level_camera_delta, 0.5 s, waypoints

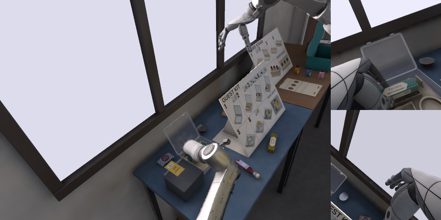R 241 360 874, 0 100 0, -79 0 61, 104, tips 9 -10 133, 25 112 135, 7 113 135, -11 113 131. L 21 732 646, 1 92 39, 73 26 -64, 10, tips 16 -32 134, 17 -68 135, 7 -48 68, -11 -47 60. Base. Camera 780, -9 59 80, 99 15 0

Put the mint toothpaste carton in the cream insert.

R500500500500500500500 L501514498500499500490t501484495i503515495m500500501r500501500
